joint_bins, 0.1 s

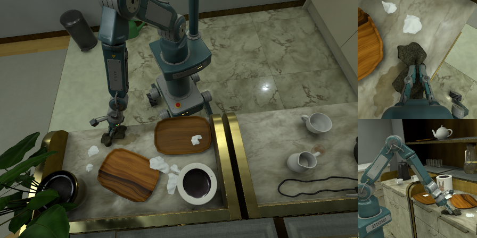R joints 53 35 118 -125 15 -38, 315 -464 22, 17 -58 -80, -96 -29 0, 6. Base. Camera 735 -227 802, -40 10 -91, 40 91 -8

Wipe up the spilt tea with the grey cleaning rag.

123 131 122 148 129 112 27 128 128 128
